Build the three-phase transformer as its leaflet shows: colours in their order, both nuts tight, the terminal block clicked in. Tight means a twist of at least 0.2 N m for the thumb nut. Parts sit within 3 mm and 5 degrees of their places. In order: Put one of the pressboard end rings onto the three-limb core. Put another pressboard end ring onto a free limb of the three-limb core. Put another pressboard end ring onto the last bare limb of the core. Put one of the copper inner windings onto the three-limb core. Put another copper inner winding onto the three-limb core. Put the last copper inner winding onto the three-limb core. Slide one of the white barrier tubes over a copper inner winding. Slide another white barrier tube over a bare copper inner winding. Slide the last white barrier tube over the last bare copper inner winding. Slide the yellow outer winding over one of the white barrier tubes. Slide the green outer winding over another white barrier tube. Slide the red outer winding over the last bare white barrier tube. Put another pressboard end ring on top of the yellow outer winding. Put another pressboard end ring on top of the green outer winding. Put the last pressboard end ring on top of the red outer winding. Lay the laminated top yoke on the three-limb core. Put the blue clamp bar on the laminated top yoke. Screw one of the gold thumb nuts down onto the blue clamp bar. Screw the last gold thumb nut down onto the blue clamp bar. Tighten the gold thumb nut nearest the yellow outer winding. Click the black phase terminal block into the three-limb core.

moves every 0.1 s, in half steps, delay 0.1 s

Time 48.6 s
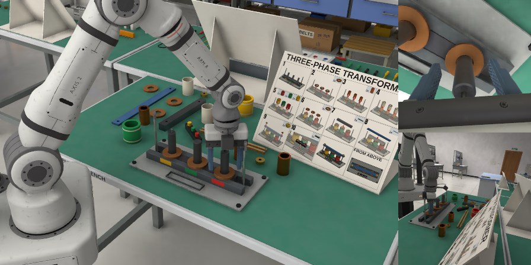C533 R518692514499600500600501507067e457568484

R510410527500522500489
R520448550500542500500
R530486571500558500500
R537526589500572500500
R540548598500580500500
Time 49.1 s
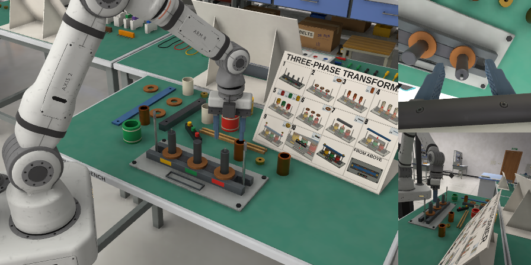C533 R522678525500600500597500475056e457569488

R537558591500576500500
R532554577500564500500
R520544552502544498500
R512530529502526498500
R503514512
